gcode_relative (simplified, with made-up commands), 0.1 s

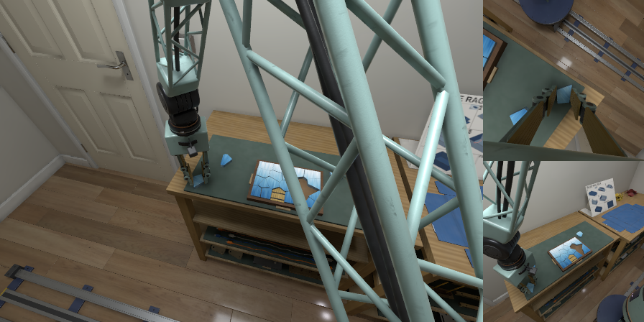R 504 511 44, 0 0 -100, -43 90 0, 39. Camera 57 230 674, 66 17 -73, 25 -97 0

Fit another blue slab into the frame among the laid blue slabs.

G91 G1 X-0.1 Y0.0 Z11.9 A0.0 B0.0 C0.0 S32.9
